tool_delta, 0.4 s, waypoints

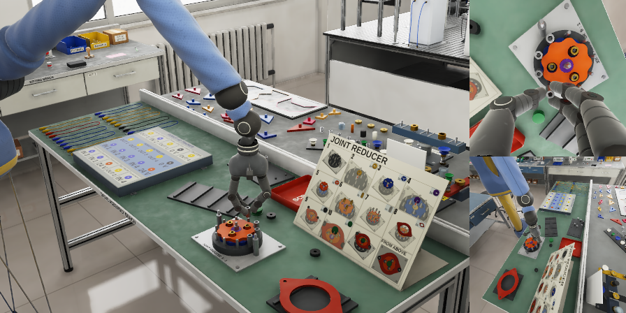R -2 809 1422, -3 100 1, -100 -3 3, 4, tips 0 -14 176, 15 13 178, -15 12 178. Base. Camera 905, -2 41 91, 100 6 0

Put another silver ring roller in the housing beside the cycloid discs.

R503499511499494500497t500502499i500498499m500499499 B500500500
